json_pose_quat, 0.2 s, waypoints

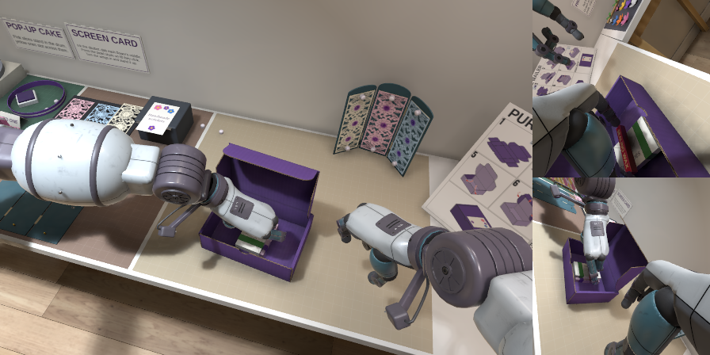R 576 -419 165, 14 -1 -99, 72 69 9, 40, tips 22 16 153, 21 100 155, 9 54 92. L 652 -213 49, 43 -5 -90, 13 99 0, 57, tips 18 -5 153, 22 -110 155, 9 -56 79. Base. Camera 236 -320 745, 62 14 -77, 26 -97 3
{"right": {"position": [0.576, -0.419, 0.165], "rotation": [0.069, 0.394, 0.916, 0.022], "gripper": 0.040, "thumb": [0.022, 0.016, 0.153], "index": [0.021, 0.100, 0.155], "middle": [0.009, 0.054, 0.092]}, "left": {"position": [0.652, -0.213, 0.049], "rotation": [0.223, 0.061, 0.973, -0.014], "gripper": 0.057, "thumb": [0.018, -0.005, 0.153], "index": [0.022, -0.110, 0.155], "middle": [0.009, -0.056, 0.079]}, "base": [0.000, 0.000, 0.000]}

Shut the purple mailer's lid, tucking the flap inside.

{"right": {"position": [0.609, -0.390, 0.205], "rotation": [0.049, 0.480, 0.876, 0.011], "gripper": 0.044, "thumb": [0.022, 0.014, 0.153], "index": [0.021, 0.103, 0.155]}, "left": {"position": [0.641, -0.211, 0.089], "thumb": [0.019, -0.005, 0.153], "middle": [0.009, -0.055, 0.092]}}
